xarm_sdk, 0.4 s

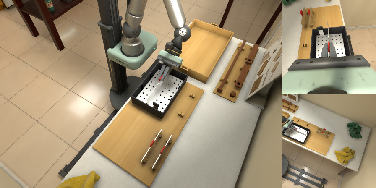R 402 -268 134, 0 -76 -65, -100 -1 0, 6. Base. Camera 642 -803 851, -31 47 -83, 83 55 0
arm.set_servo_cartesian([401.6, -268.4, 133.7, 180.0, -49.5, -89.6])
arm.set_gripper_position(43)
base.move(0.0, 0.0, 0.0)

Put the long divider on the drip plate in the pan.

arm.set_servo_cartesian([402.1, -267.6, 114.4, 179.7, -51.1, -89.5])
arm.set_gripper_position(0)
